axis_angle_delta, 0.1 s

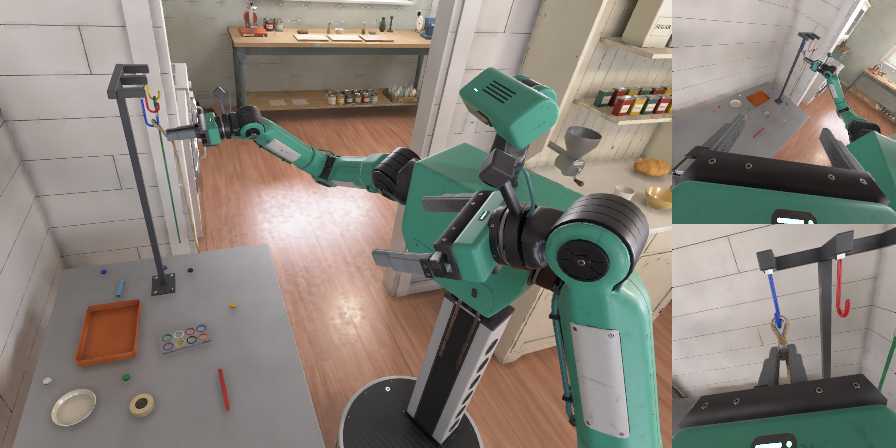R 478 -705 1400, 91 -39 -11, -40 -92 -1, 14. L 491 89 1585, 10 -89 -45, -97 -19 17, 110. Base. Camera 861 329 1898, -57 -57 -59, -75 66 8

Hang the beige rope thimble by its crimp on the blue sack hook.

right position: 0.8 -0.3 -0.9; rotation: -0.40 -0.92 0.00 9.4; gripper: 0.0
left position: 0.0 0.0 0.0
base: 0.0 0.0 0.0
